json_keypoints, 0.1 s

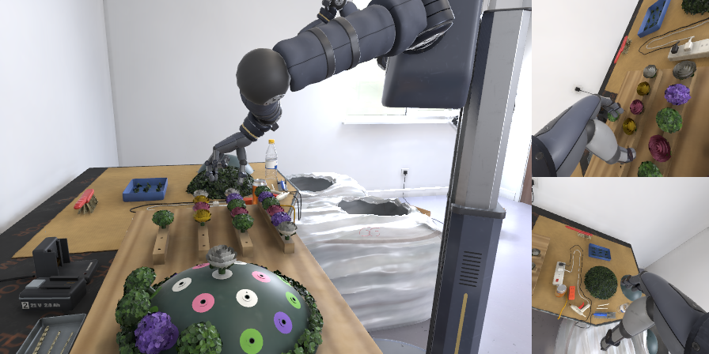R 456 -393 604, 0 0 -100, 100 0 0, 96, tips 15 -12 123, 21 106 124, 4 106 125, -13 107 122, -28 104 102. L 521 166 230, 4 23 -97, -100 0 -4, 68, tips 15 -5 125, 24 -88 125, 7 -89 126, -10 -40 66, -21 -39 60. Base. Camera 71 1004 471, 36 -90 -24, -93 -37 1
{"right": {"points": [455.8, -392.9, 723.5, 397.8, -393.1, 603.6, 513.8, -393.0, 603.5], "thumb": [14.9, -12.0, 123.1], "index": [21.1, 105.6, 124.2], "middle": [3.9, 106.3, 125.3], "ring": [-12.5, 106.7, 121.6], "little": [-28.1, 104.4, 102.2]}, "left": {"points": [516.6, 138.0, 346.5, 477.0, 165.9, 228.2, 565.1, 165.5, 231.5], "thumb": [14.6, -5.2, 124.6], "index": [23.9, -88.1, 125.3], "middle": [6.6, -88.5, 125.5], "ring": [-9.7, -40.3, 65.9], "little": [-21.1, -38.7, 59.8]}, "base": [0.0, 0.0, 0.000]}

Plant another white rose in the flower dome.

{"right": {"points": [455.7, -393.1, 723.6, 397.7, -393.1, 603.6, 513.7, -393.0, 603.6]}, "left": {"points": [537.8, 84.7, 336.1, 497.0, 119.1, 219.8, 585.4, 117.8, 222.0], "thumb": [14.7, -5.2, 124.6], "index": [23.9, -88.2, 125.3], "middle": [6.6, -88.7, 125.5], "ring": [-9.8, -40.4, 65.9], "little": [-20.9, -38.7, 59.9]}}
